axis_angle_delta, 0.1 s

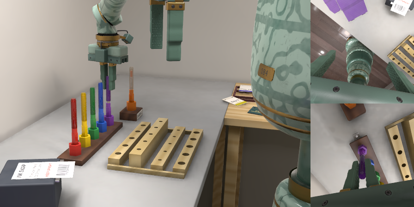R 383 -528 939, 0 0 -100, -78 63 0, 13. L 350 49 1139, 0 0 -100, 0 -100 0, 110. Base. Camera 506 709 1238, -20 -94 -28, -98 21 2

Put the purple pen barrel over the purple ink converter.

right position: 0.0 0.0 -0.1; rotation: -0.26 -0.92 0.29 0.1; gripper: 0.9
left position: 0.0 0.0 0.0
base: 0.0 0.0 0.0
